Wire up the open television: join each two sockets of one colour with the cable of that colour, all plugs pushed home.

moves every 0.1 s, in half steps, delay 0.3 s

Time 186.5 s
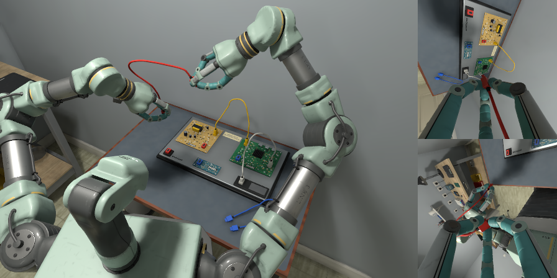C545 R495606410426567510521537410013t500484647i510505644m485509646e573613363 L466639422553577535474476594006t500510647i506490647m494490646e370618392

R468618496501500509500 L499386477483526520500
R461618498501500509500 L507386477482526517500
R456616499501500509500 L512388476482526517500
R456610499499500508500 L514392475483524515500
R461598498500500506500 L514404477485522514500
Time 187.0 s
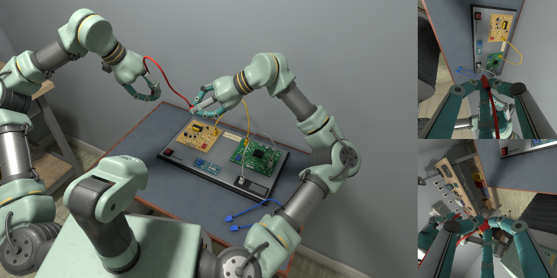C545 R493630409423562511519539410013t500484647i510505644m485509646e581632362 L462618418547587517493485599006t500510647i506490647m494490646e378602387

R465582497500500506500 L513416479488518511500
R473562498 L509436484491514508500
R480544498 L506454487494510505500
L502472492
hold
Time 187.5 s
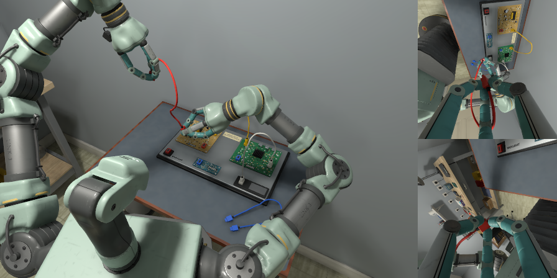C545 R486650409420558511517540410013t500484647i510505644m485509646e582647363 L465599414539592499509497600006t500510647i506490647m494490646e395585380

L497494497
R497500497
hold
hold
hold
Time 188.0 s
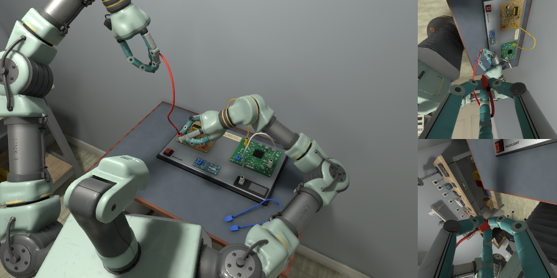C545 R484656409419557511516541410013t500484646i510505644m485509646e582651364 L466593413537593495514500599006t500510647i506490647m494490646e403581377

hold
R496496499 L495500494
hold
hold
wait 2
Rt499509496i499500500m509491494
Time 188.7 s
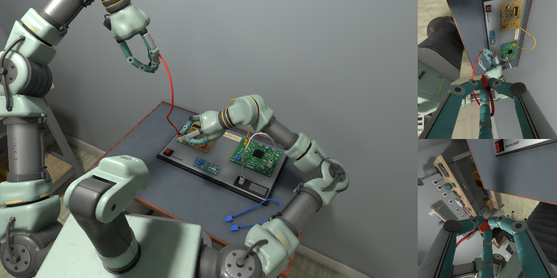C545 R483656410419557511516541410013t500484646i510505644m485509646e582651364 L466593413537593495514499599006t500510647i506490647m494490646e402581377

Rt500503499i499500500m503497498
Rt500499500i501500500m499500500
Rt500498500i502501500m498500500
Rt500497500i504502500m497501500
Rt500496499i505503500m496501499
Rt500492499i509506501m492504499
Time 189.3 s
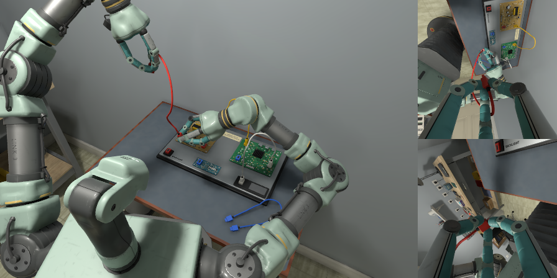C545 R483656410419557511516541410014t500483647i510505645m485510647e582651364 L465593413537593495514499599006t500510647i506490647m494490646e402581377

Rt500493500i509506502m495503500
Rm497502501
Ri504503501
hold
hold
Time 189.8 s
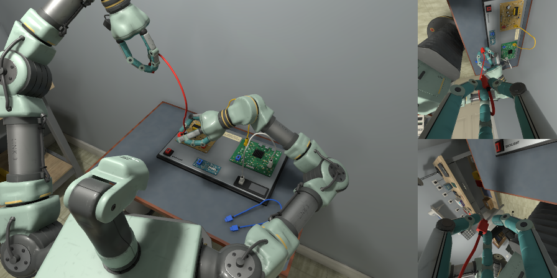C545 R483656410419557511516541410031t500475646i518510645m478513646e582651364 L465593413537593495514499599006t500510647i506490647m494490646e402581377

Ri501500500
R503494497
R508490496
R521482494
R530474491500502500500
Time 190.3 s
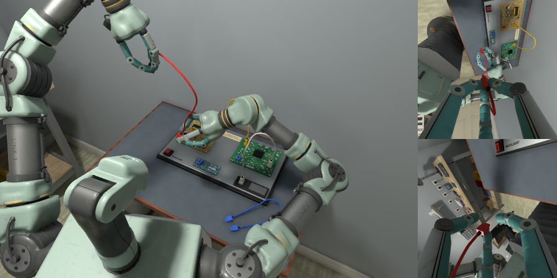C545 R483656410419557511516541410036t500474647i522513646m478513647e582651364 L465593413537593495514499599006t500510647i506490647m494490646e402581377

R540468487496508501500
R541464484489516503500
R533466477478528503500
R523470474469540505500
R510478470460552506500 L497498497
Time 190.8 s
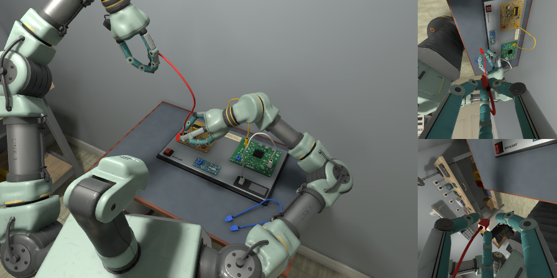C545 R487654409419557512515540410036t500474647i522513646m478513647e584649361 L465593413537593495514499599006t500510647i506490647m494490646e402581377

R502482467455562509500
R498484466453566510500
R496484465453568515500
R496486465452570518500
R494486465453570521500
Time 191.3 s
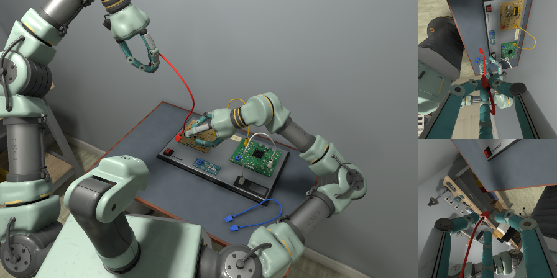C545 R492649405421558520494525403036t500474647i522513646m478513647e589646356 L466593413537593495514500599006t500510647i506490647m494490646e402581377

R494488467458564520500
R495488469462556520500
R497490476472544516500
R497492482479532512500
R497494489487520508500
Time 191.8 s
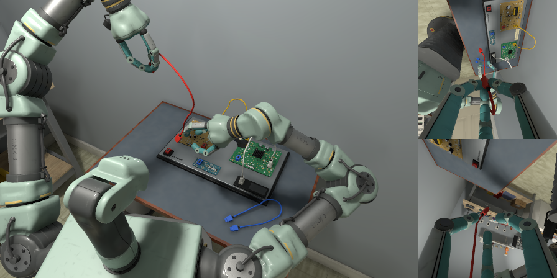C545 R492646399428559537447490416036t500474647i522513646m478513647e592641352 L466593413537593495514499599006t500510647i506490647m494490646e402581377

hold
R497496497497504501500
hold
hold
hold
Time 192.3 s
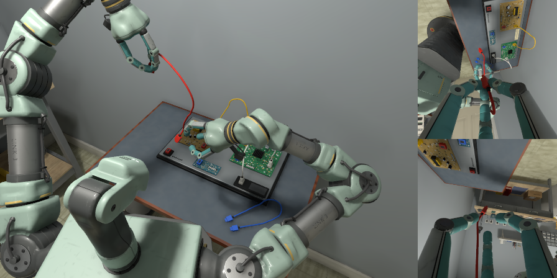C545 R492645396433559544432474431036t500474647i522513646m478513647e592639351 L465593413537593495514499599006t500510647i506490647m494490646e402581377

Rt500492500i491495500m508495500
Ri488493501m513492501
Rt500494500i487493501m513492500
Ri490494500m510494499
hold
Ri497498499
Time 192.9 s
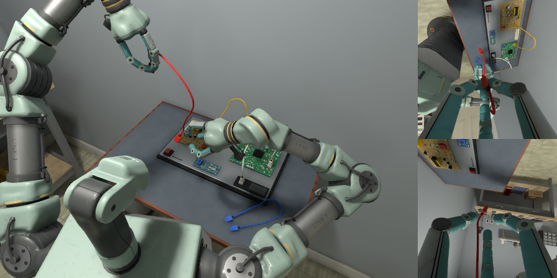C545 R492645396433559544432474432032t500468647i517510647m483510648e592639351 L466593413537593495514499599006t500510647i506490647m494490646e402581377

hold
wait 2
R491500501501498496500
R481502507504494493500
R468504515506490489500
R457508524509488486500
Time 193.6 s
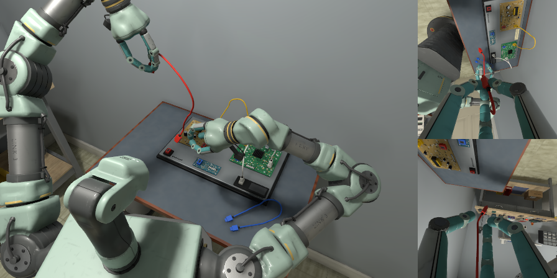C545 R492645396433559544432474432018t500466647i508504647m492504647e592639351 L465593413537593495514499599006t500510647i506490647m494490646e402581377

R449512528509486484500
R447518529509488484500
R452522527
R459524523504496493500
R467524519
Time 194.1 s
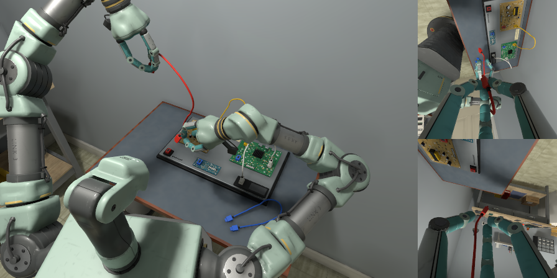C545 R486647400434562543435482426018t500466647i508504647m492504647e587637357 L465593413537593495514499599006t500510647i506490647m494490646e402581377

R472522514
R480518510
R486512506
R491506503500500500500
hold
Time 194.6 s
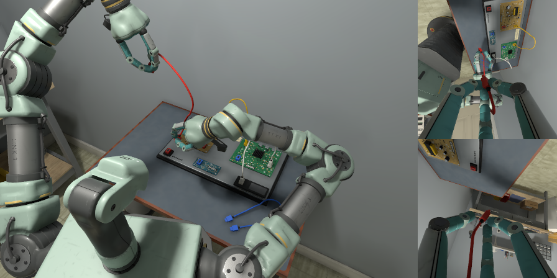C545 R479652404436564542436486424018t500466647i508504647m492504647e581638364 L465593413537593495514499599006t500510647i506490647m494490646e402581377

hold
hold
hold
Rt500520500i496498497m504498497
Rt500522500
Rt500523499
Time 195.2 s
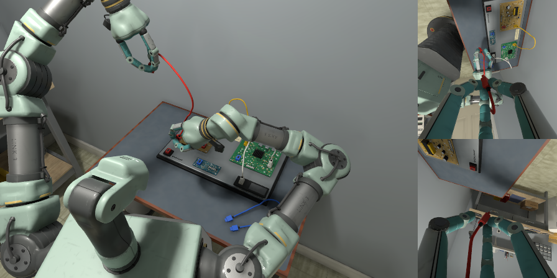C545 R477653405436564542436486424018t500466647i508504647m492504647e579639366 L465593413537593495514499599006t500510647i506490647m494490646e402581377

Rt500524495
Rt500528490i494494495m504496497
Rt500532485i491489492m506490495
Rt500536477i489481489m508483492
Rt500537470i486474484m510475488
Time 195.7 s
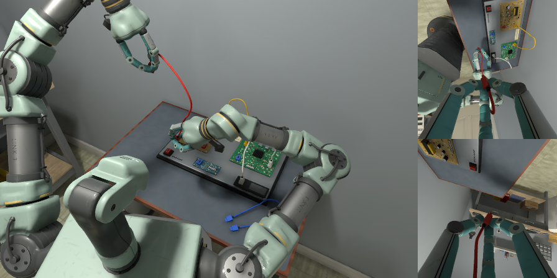C545 R477653405436564542436486424007t500487649i507509647m494508646e579639366 L465593413537593495514499599006t500510647i506490647m494490646e402581377

Rt500536467m512470485
Rt500535468m512470484
hold
hold
hold
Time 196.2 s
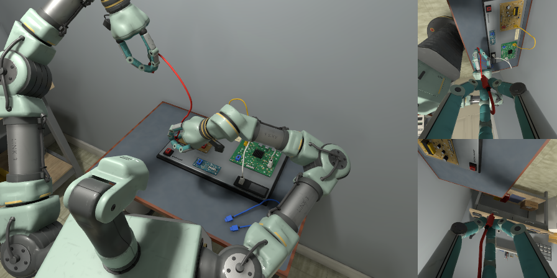C545 R477653405436564542436486424007t500491648i507511647m494511646e579639366 L465593413537593495514499599006t500510647i506490647m494490646e402581377

R504496501498504499500 L497510501500496500500
R512496508495508496500 L496522507500490500500
R524496518489518494500 L495544515501480503500
R535496528484528491500 L494566525503470503500
R548496540481540488500 L493592536503460503500
R560496550478550485500 L492614544505450504500
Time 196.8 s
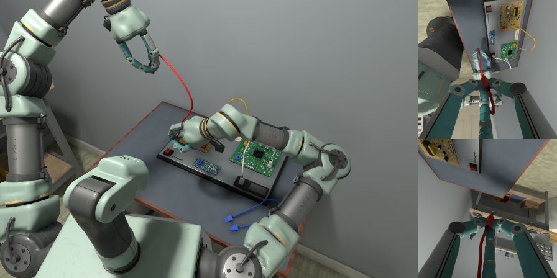C545 R478653406436565542435486425007t500490647i506511646m494510646e579638366 L465594413537593496512499599006t500510647i506490647m494490646e402581377

R569494560476558482500 L491630549506444502500
R574494563476562482500 L489640553506438500500
R578494565476566482500 L491646556507436498500
R580496565481568481500 L491648556508434496500
R580496565485570483500 L493648556510434495500
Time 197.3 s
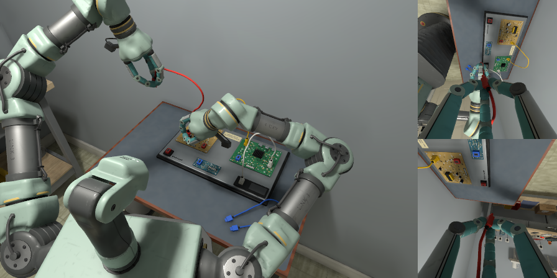C545 R486653413450573547420483442007t500490647i506511646m494510646e578631365 L464609419534594505490498600006t500510647i506490647m494490646e392591384

R578498565487570481500 L493648556511434493500
R575504562491572482500 L491648556511436491500
R570512558495572482500 L491650554510436488500
R561528553499570483500 L492652550511440487500
R554546547501566484500 L494652544511444487500
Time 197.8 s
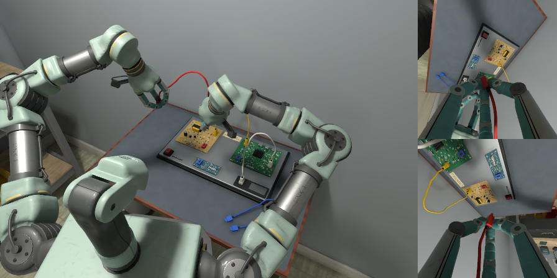C545 R504654427484585551401489488007t500490647i506511646m494510646e573621366 L463640432528592526447493584006t500510647i506490647m494490646e384607392

R544566539503558484500 L495654536510454488500
R538584531504550487500 L494656532509462490500
R532598525504538489500 L497654524507474492500
R526604519502528492500 L496650520504484495500
R520598515 L498632514
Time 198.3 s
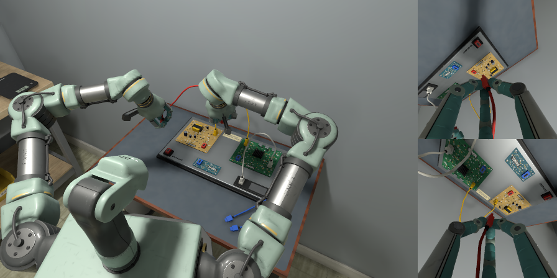C545 R516660437516586548405500532007t500490647i506511646m494510646e565617371 L461669443522588542418493557006t500510647i506490647m494490646e381625398

R515586511 L499614510501496498500
R509566505 L498584506
R506548500 L499560502
R503526499 L498534499
hold
